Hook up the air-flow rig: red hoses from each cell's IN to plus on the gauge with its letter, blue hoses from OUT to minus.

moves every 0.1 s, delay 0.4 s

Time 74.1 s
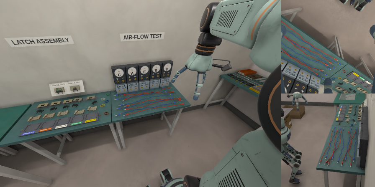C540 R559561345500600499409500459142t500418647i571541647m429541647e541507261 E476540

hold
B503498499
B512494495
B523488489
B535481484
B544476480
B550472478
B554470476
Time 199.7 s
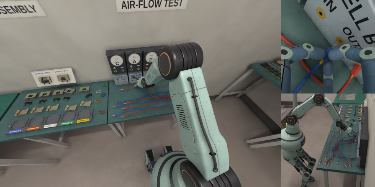C554 R498659405476572566584481552010t500486632i509504632m487508632e529543318 E490554

R499500502514501499500t500503498i498500498m504496497
R499500502514502498500t500504498
R499500503514502497500t500504497m505495496
R499500503513502497500t500505497i499500500m506495496
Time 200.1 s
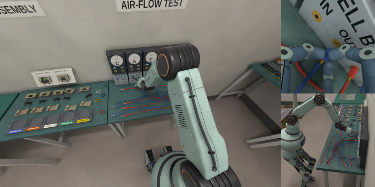C554 R498659406476563574584476548010t500486632i508504632m487508632e528545319 E490554

R499500503508502498500t500506497i498499499m507494495
R499500504t500507496i497498498m508493494
R499500505501500500500i497498497m509493493
R499500507t500508495m509492493
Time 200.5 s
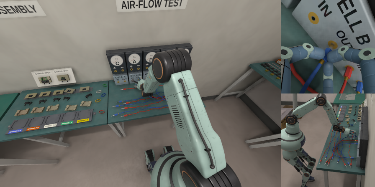C554 R498659407479547586584464540009t500485633i506504630m487508632e525550321 E490554

R499500508m510492493
R499500507
R499500505i498499499
hold
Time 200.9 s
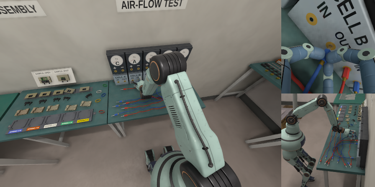C554 R497659408481541589584460537007t500485633i504503629m487508632e523553322 E490554

hold
R500500500
Ri499499500m510491492
R500501501
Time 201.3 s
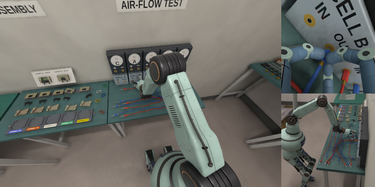C554 R497659410481541589584460536007t500485632i504502628m486508632e523554323 E490554

hold
Rt500505497m506495495
R499500503t500501499i499500500m501499499
R499500503501500500500t500498500i502501500m499501500
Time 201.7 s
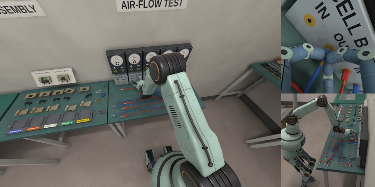C554 R497659409481541589584460536007t500485633i504502628m487508632e523553322 E490554

R500501501503501499500t500496500i504502500m497502500
R502504496505501497500t500494500i509505501m495503500
R503504488505501496500i510505503m495503500
R503503486504501497500i509505504m498501500
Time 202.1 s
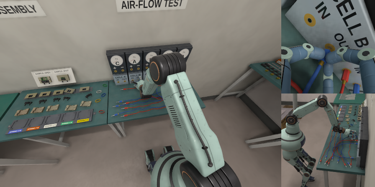C554 R497659409481541589584460536007t500485633i504502628m486508632e523554323 E490554

Rt500501500m501499500
hold
R500500500i502501501
Rt500506500i497498501m504498500
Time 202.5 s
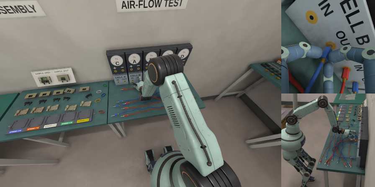C554 R498660407483536592583455533019t500480633i510506629m482510632e522556323 E490554

Ri497498501
Ri496498501m504498501
Rt500504500i496498500m504498500
Rt500504500i495498500m504497500
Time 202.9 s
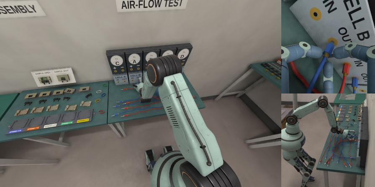C554 R498660405484535592583453532022t500481633i516509632m483510632e521556323 E490554

Rt500504500i495497500m504497500
Rt500504500i496497500m504497500
Rt500500499i496497500m504497500
Rt500500499i500500499m505497499
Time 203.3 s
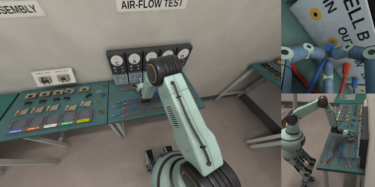C554 R498660405484535592583453532011t500487633i512507633m488507633e521556323 E490554

Rt500504497i495497496m505498496
Rt500514491i484491485m516492486
Rt500519486i479488479m522488478
Rt500515489i483490484m519489482
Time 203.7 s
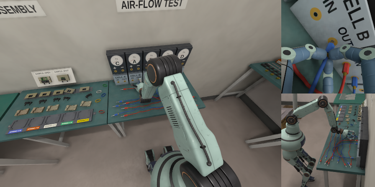C554 R498660405484535592583453532006t500488633i509505634m490505634e521556323 E490554

Rt500515488
Rt500516488i483490486m520488481
Rt500516487i483490485m521488480
R499500502t500517487i482490484m521487479
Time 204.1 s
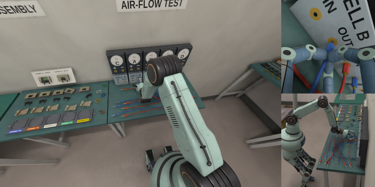C554 R498660405484535592583453532002t500490633i505503629m491506633e521556323 E490554

R499500505t500518486i481489483m522487478
R499500508i481489482m523487477
R498500512t500518485m523486476
R498500515i480489481
